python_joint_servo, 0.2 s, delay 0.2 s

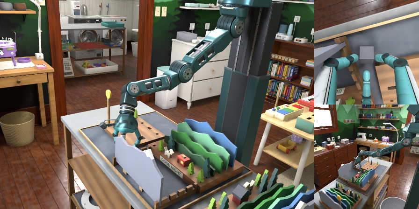R joints 1 50 36 33 -60 123, 671 47 39, 0 0 -100, -69 -73 0, 49, tips 0 -33 152, 28 16 152, -29 16 152. Torso joints 663. Base. Camera 1149 875 645, -56 -74 -39, -81 58 6
arm.servo_j([0.009, 0.866, 0.636, 0.573, -1.055, 2.147])
arm.gripper.move(0.049)
arm.move_thumb(0.000, -0.033, 0.152)
arm.move_index(0.028, 0.016, 0.152)
arm.move_middle(-0.029, 0.016, 0.152)
torso.move(0.663)
base.move(0.000, 0.000, 0.000)

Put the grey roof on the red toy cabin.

arm.gripper.move(0.005)
arm.move_thumb(0.000, -0.011, 0.144)
arm.move_index(0.002, 0.001, 0.140)
arm.move_middle(-0.002, 0.001, 0.140)
